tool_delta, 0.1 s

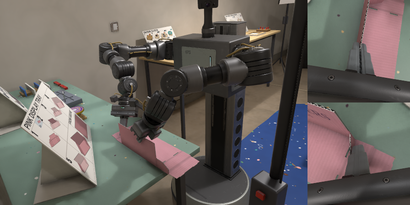R -180 503 844, -15 80 -59, -97 1 25, 0. L -87 445 699, -40 80 46, 75 0 66, 1. Base. Camera 533, -4 40 91, 100 9 0

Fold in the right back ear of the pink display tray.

R507471506489500514501 L499499501500500500499 B500500500
